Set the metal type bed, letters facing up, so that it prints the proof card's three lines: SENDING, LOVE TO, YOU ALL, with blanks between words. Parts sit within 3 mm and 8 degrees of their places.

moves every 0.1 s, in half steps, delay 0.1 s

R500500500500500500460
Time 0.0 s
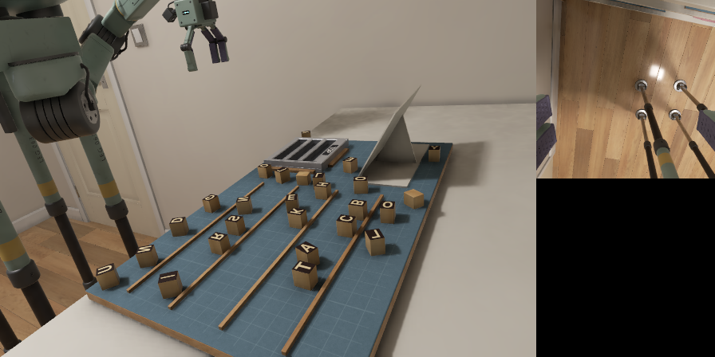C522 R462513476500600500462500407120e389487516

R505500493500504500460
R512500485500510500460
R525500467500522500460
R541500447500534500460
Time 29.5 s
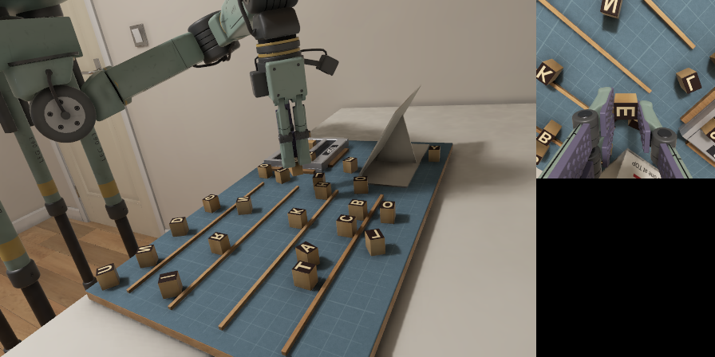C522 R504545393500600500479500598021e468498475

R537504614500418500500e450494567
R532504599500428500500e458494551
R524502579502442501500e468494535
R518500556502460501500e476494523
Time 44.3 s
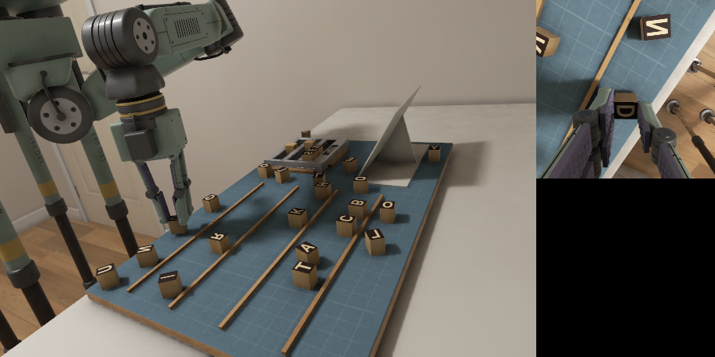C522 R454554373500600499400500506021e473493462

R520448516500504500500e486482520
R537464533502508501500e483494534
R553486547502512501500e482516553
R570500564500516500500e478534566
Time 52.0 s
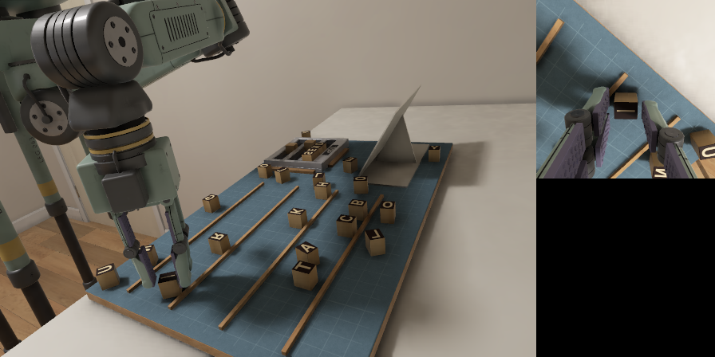C522 R459556338500600500401500487031e478492426

hold
hold
hold
hold
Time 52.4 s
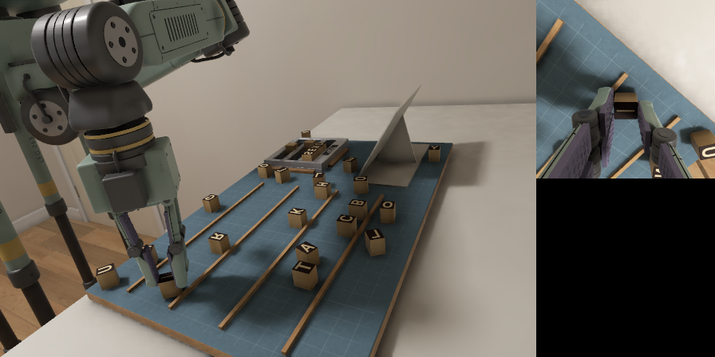C522 R459556338500600500401500487022e478492426

hold
hold
hold
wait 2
R500482500
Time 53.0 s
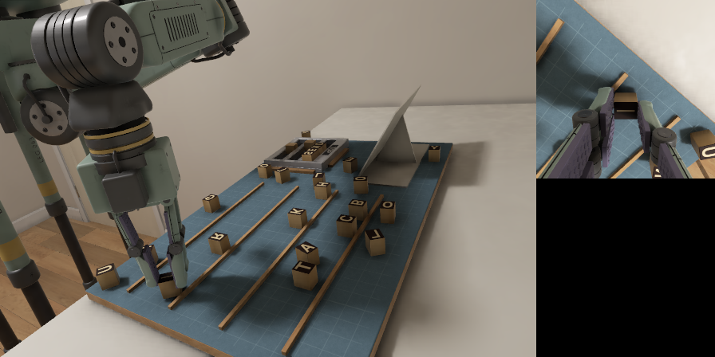C522 R459556338500600500401500487021e478492426

R499464502
R507450511501502498500
R516448525501506498500e492476527
R531464548500510500500e495486554
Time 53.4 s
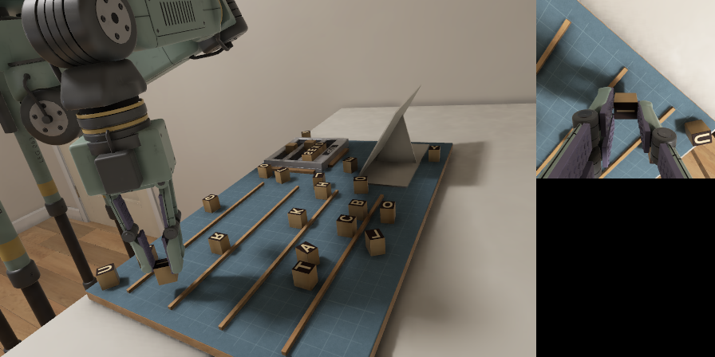C522 R459550339500600500401500487021e477490427

R545486570500514500500e499502577
R560500592500520500500e499518600
R571502609502524501500e493524612
R574502617502524501500e483526615
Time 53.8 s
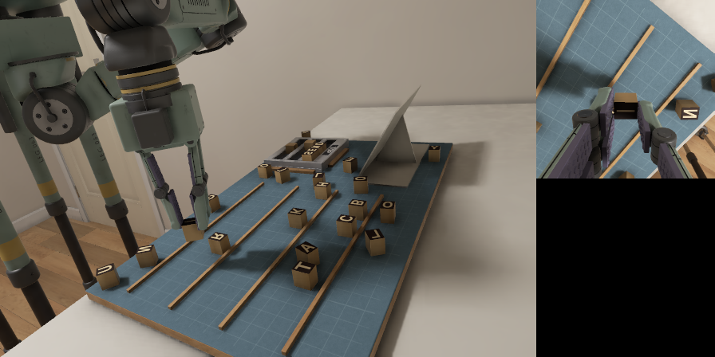C522 R469545353501600499400501498021e477489443

R574502617502524501500e475524608
R577502620503524499500e469528606
R575500619502524501500e465526596
R577500620502524501500e463530589
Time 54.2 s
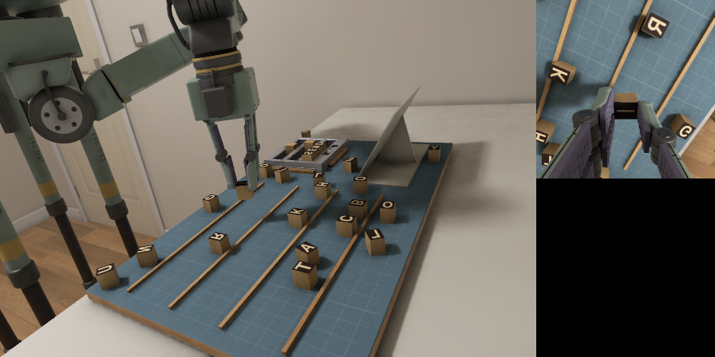C522 R484545377500600499401500515021e472495467

R576502618501524498500e461526577
R577502616501524498500e460522568
R577502620503524499500e457502559
R575502619503524499500e456488550
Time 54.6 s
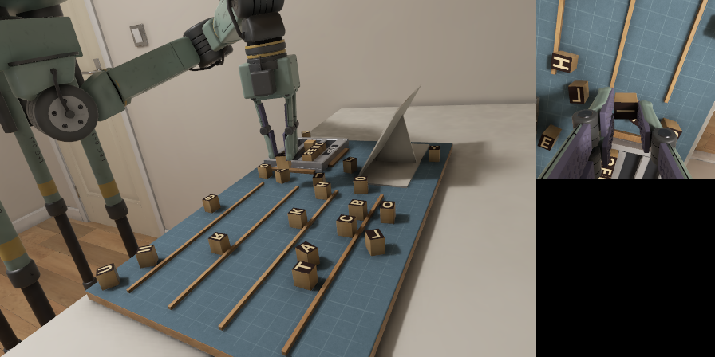C522 R500546403500600499405501533021e463501484

R573500614503524499500e465492538
R565500601501522498500e474506529
R553502581501518498500e484510520
R539502557501512498500e492506510
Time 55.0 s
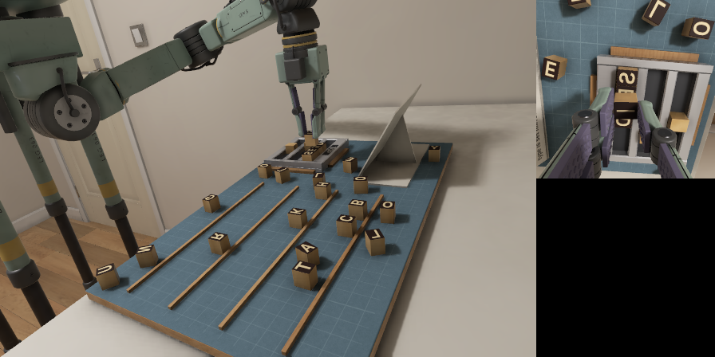C522 R515546427500600499412500548021e456501493

R525500535503508499500
R512500515
R503500503
hold
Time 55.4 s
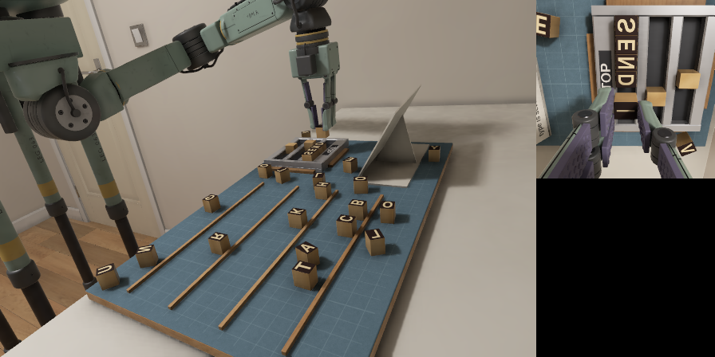C522 R521546435501600500416501554021e454502494

hold
R500514500499500502500
R500526500
R500530500
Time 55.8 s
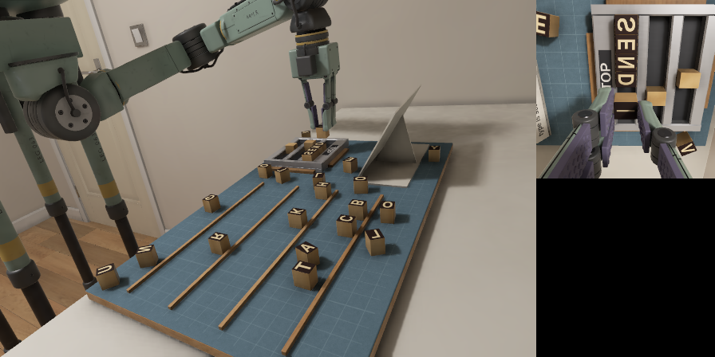C522 R521547436500600500416500554021e455503494

R500524500
R498520499
R499514497
R499508497
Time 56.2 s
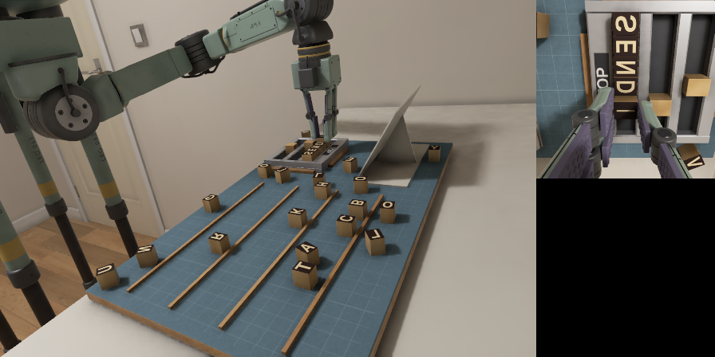C522 R521552435500600500416500554021e455506495

R497502497
hold
hold
hold
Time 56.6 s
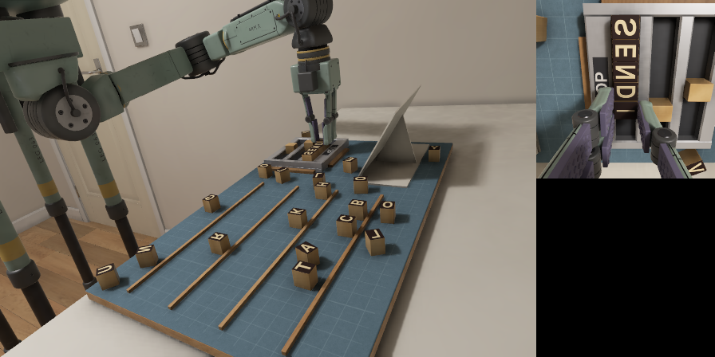C522 R520553435500600500416500554021e455506495

R500500500500500500510
R500500500500500500504
hold
hold
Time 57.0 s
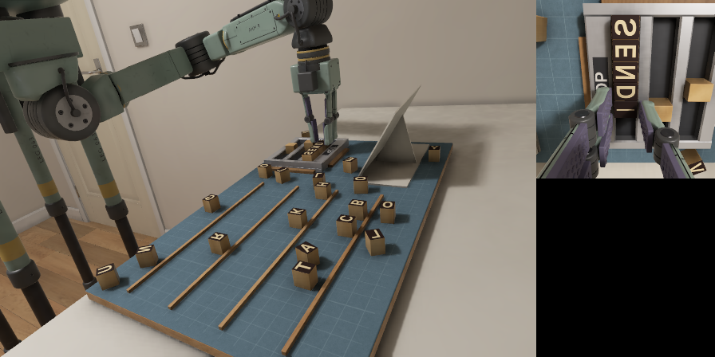C522 R520553435500600500416500554026e455506495

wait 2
R500488500
R499478497500500500505e499484497
R493482491500498500500e499484497
R482494480500496500500e497494501
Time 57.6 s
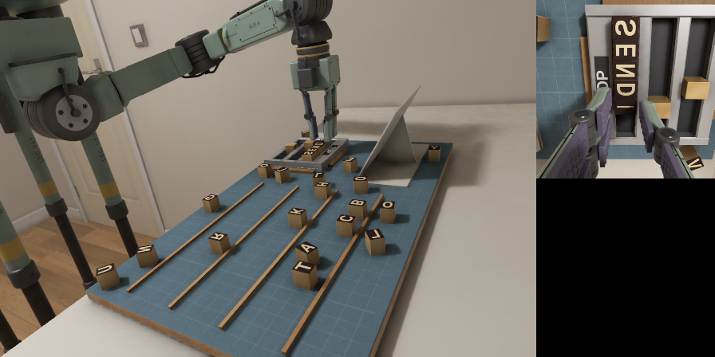C522 R520551435500600500416500554027e455505495

R463500461500492500500e501494498
R447500442500486500500e501490496
R428500422500482500500e508492490
R416502409499480502500e512488485
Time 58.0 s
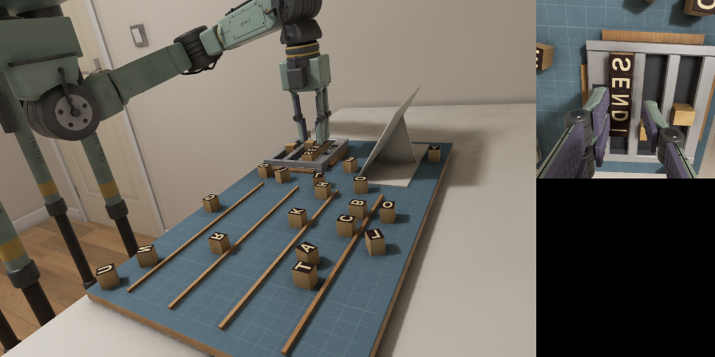C522 R513550427500600500413500549031e455503494

R410500403499480502500e520484475
R408500402499478502500e523476468
R408500402497478501500e528478459
R408502402499478502500e533476450
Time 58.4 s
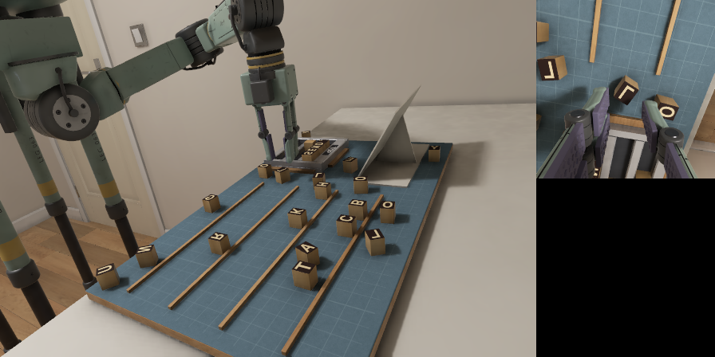C522 R495550408500600500406500535031e458499489

R408500402499478502500e536470437
R412502404499478502500e536470430
R410502403497478501500e536470420
R410500403497478501500e538476409
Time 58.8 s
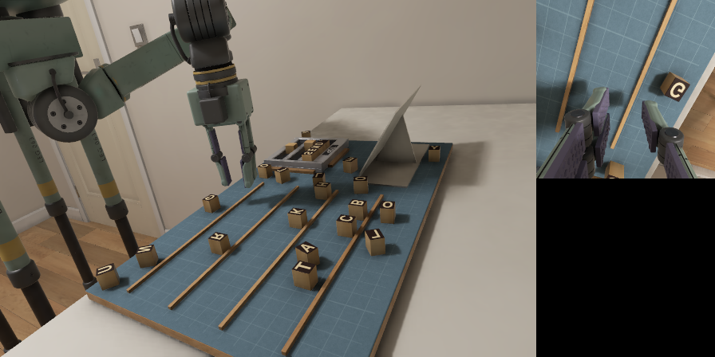C522 R476551387500600500402500519031e466493477

R411500405499478502500e544502399
R413500406499478502500e540504393
R419502413497480501500
R436500431498484499500e519498415
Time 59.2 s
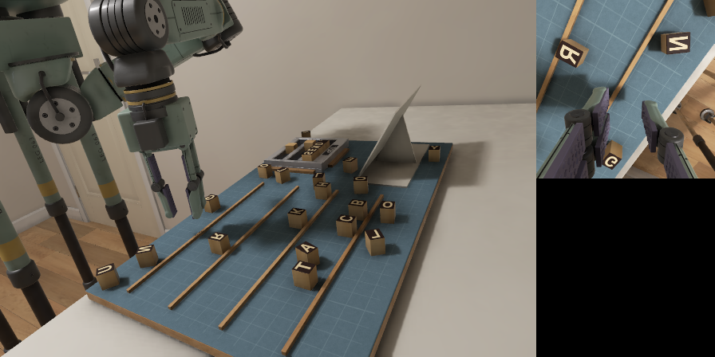C522 R457551367500600501400500503031e474490455

R454500451498490499500e516514433
R475500469499494502500e512518462
R490500488499496502500e506512483
R497500497
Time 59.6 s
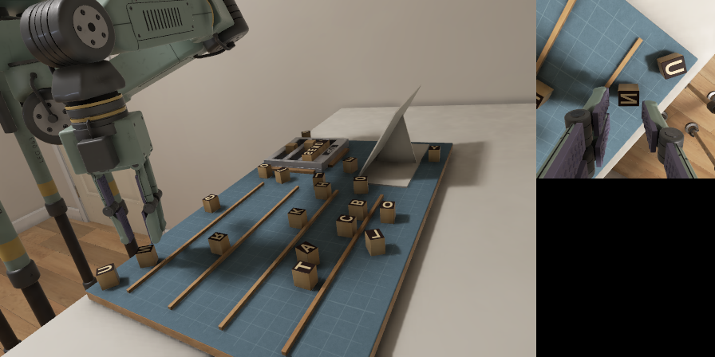C522 R447551356500600500400500495031e477491441

hold
hold
R502512501
R502524501
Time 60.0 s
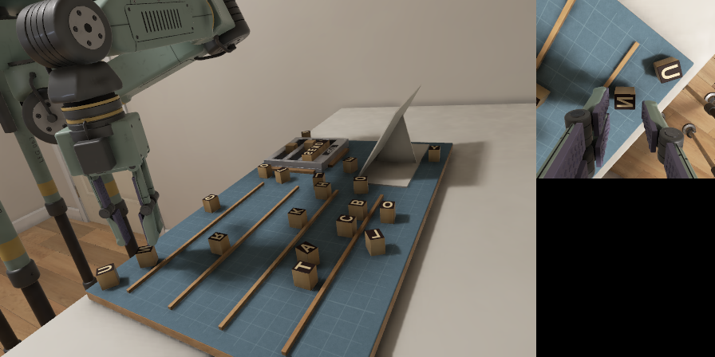C522 R446551355500600500400500494031e478492440

R500526500
R500520500
R500510500
hold
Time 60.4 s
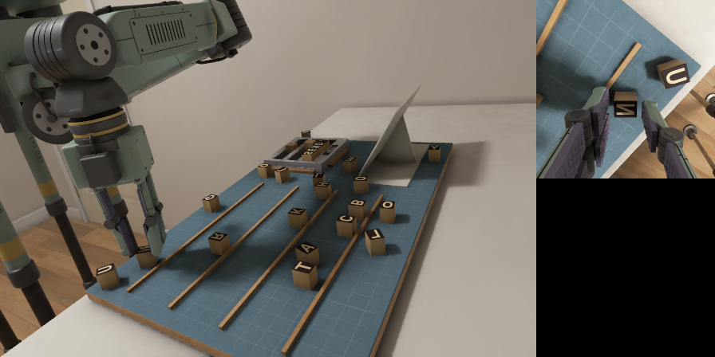C522 R446556355500600500400500494031e478494440

hold
R500500500498500499483
hold
hold
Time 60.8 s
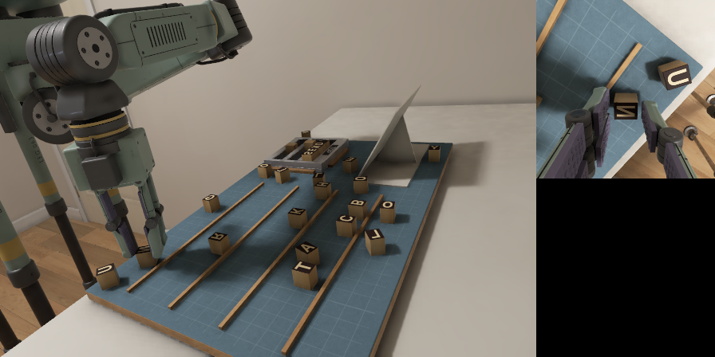C522 R446556355500600499400500494028e479495440

hold
hold
hold
hold
